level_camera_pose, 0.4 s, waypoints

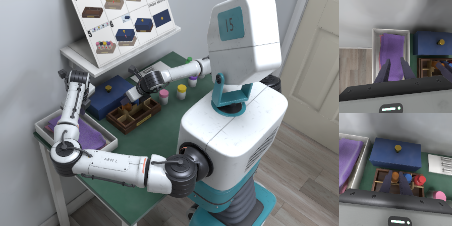R -99 1106 1177, -43 81 40, 68 0 73, 24. L -275 1052 1019, -16 95 28, 56 -15 82, 37. Base. Camera 1194, 5 70 71, 100 -8 0
R475777544457581540568500573024 L431763505484595528556485582037 B500500500

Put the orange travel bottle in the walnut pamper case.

R475777544457581540568500573036
